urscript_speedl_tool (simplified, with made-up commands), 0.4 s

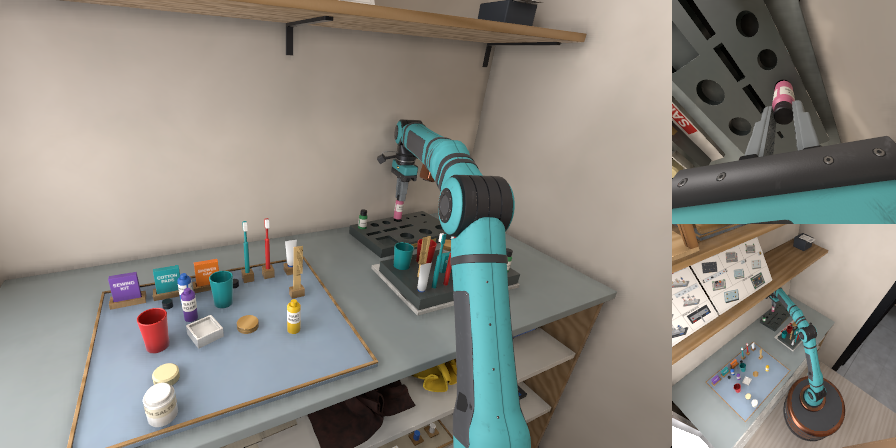R 254 431 1193, 0 100 0, -25 0 97, 22. Camera 557, 2 42 91, 100 -5 0

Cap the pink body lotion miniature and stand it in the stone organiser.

speedl(in_tool([-0.001, 0.000, 0.012, 0.00, 0.00, 0.00]), a=5)
rq_move(255)
